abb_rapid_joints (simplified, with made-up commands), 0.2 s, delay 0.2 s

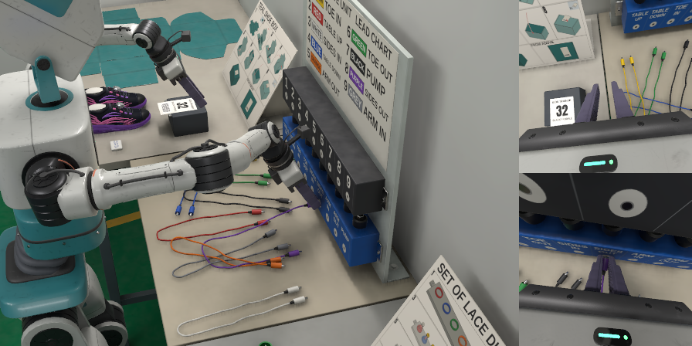R joints 98 13 -115 73 -105 57 -109, 659 -72 922, 50 -1 -86, -2 -100 0, 13. L joints 57 83 -47 126 73 -78 42, 463 361 1021, 50 -1 -86, -2 -100 0, 27. Torso joints 380. Base. Camera 144 -1413 2047, 22 78 -58, 96 -28 -2
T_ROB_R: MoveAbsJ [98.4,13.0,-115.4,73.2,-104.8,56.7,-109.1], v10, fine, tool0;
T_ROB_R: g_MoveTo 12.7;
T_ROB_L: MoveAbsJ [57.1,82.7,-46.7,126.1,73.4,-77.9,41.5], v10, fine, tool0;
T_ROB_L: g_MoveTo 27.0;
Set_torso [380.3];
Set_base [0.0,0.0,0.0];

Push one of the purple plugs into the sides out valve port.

T_ROB_R: MoveAbsJ [97.4,11.7,-115.4,69.2,-105.3,55.3,-110.9], v80, fine, tool0;
T_ROB_R: g_MoveTo 0.0;
T_ROB_L: MoveAbsJ [57.1,82.1,-46.9,125.4,73.2,-78.0,41.2], v20, fine, tool0;
Set_base [-0.3,0.0,0.0];
